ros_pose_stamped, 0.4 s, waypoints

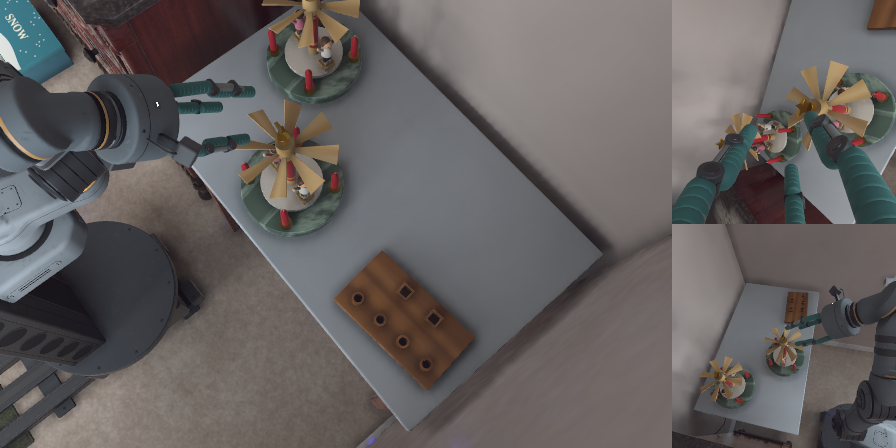R 461 -261 339, 70 -2 -71, -36 -87 -34, 60. Camera 323 -652 1051, 20 23 -95, 77 -63 0
pose: {position: {x: 0.4610, y: -0.2606, z: 0.3393}, orientation: {x: -0.893, y: 0.239, z: -0.371, w: 0.090}}
gripper: {position: 0.0603}

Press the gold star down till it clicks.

pose: {position: {x: 0.4415, y: -0.2608, z: 0.3301}, orientation: {x: -0.760, y: 0.526, z: -0.318, w: 0.212}}
